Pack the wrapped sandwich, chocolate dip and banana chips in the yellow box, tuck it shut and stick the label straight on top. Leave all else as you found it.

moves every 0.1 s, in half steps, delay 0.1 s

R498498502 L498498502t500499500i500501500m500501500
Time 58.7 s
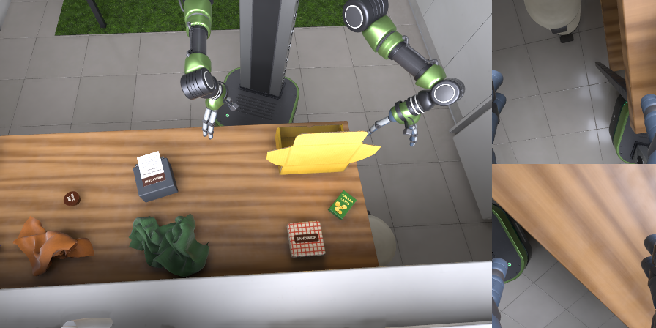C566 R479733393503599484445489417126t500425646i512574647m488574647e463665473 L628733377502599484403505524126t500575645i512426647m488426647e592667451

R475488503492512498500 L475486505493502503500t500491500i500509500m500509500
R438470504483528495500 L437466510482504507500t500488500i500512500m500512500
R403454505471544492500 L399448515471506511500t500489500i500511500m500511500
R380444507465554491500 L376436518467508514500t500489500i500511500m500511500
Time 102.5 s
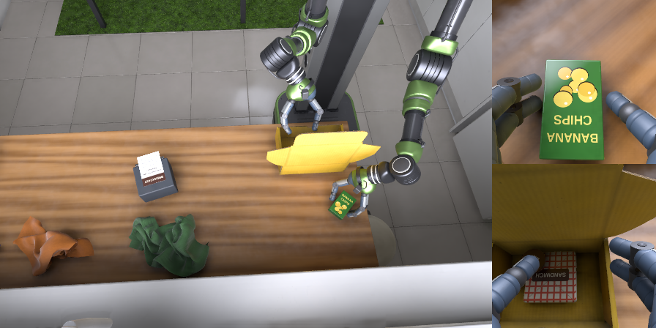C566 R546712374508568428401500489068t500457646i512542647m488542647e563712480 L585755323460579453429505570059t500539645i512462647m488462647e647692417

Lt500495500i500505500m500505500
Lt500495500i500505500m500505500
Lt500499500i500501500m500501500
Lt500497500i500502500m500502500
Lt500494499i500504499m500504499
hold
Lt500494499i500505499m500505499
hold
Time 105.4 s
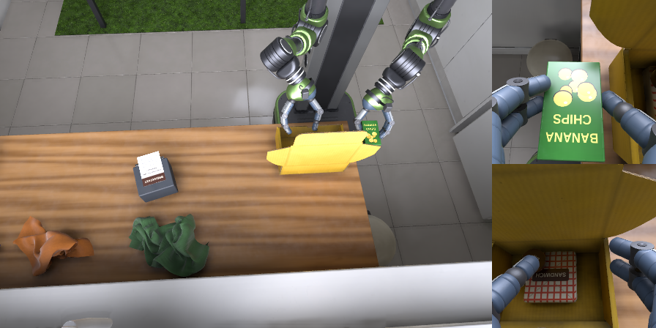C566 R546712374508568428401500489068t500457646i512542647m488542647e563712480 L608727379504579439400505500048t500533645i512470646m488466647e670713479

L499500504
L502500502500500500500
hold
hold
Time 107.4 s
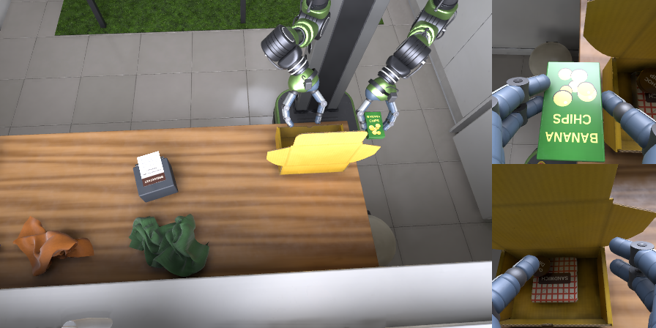C566 R546699374508568428401500489068t500457646i512542647m488542647e563699479 L608714379504579439400505499048t500533645i512469647m488466647e669700478

R502450502e500450500 L502450502e500450500
R502452502e500450500 L502452502e502450500
R500452502e500450500 L502450502e500450500
R500450502e500450500 L502450502e500450500
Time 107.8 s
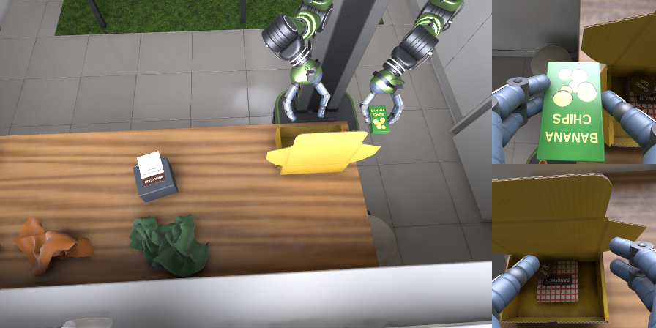C566 R546690374508569428401500489068t500457646i512542647m488542647e563690479 L608705379504579439400505499048t500533645i512469647m488466647e669691478

R500448502e500450500 L500448502e500450500
R502450502e500450500 L500450502e500450500
R502450502e500450500 L500450502e500450500
R502450502e500450500 L502450502e500450500
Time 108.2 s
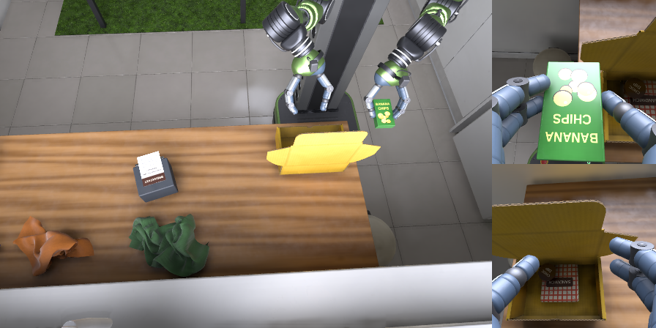C566 R546681374508568428401500489068t500457646i512542647m488542647e563681479 L608696379504579439400505499048t500533645i512469647m488466647e669682478

R502450502e500450500 L502450502e500450500
R500448502e500450500 L502448502e500450500
R500454502e502450502 L502454502e502450502
R500462502e505450507 L502462502e503450505
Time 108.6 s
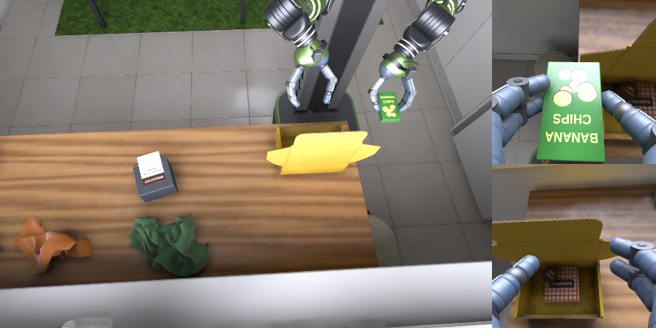C566 R546672374508568428401500489068t500457646i512542647m488542647e563672479 L608687379504579439400505499048t500533645i512469647m488466647e669673478

R501478504e505466507 L502478502e503466505
hold
hold
hold
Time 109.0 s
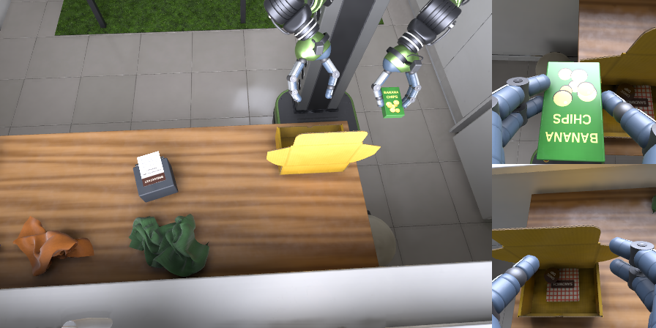C566 R546669374508569428401500489068t500457646i512542647m488542647e563668480 L608684379504579439400505499048t500533645i512469647m488466647e670669479

hold
hold
B499497500
B497488500
L497498504 B494475500
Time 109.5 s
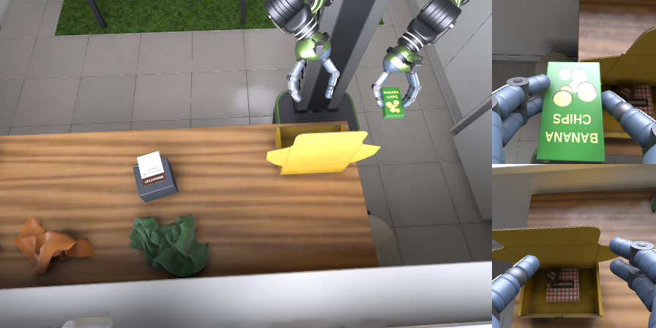C566 R546668374508569428401500489068t500457646i512542647m488542647e561668480 L607684379504579439400505499048t500533645i512469647m488466647e668669479

B491463501
B489453501
B487446500
B486442500
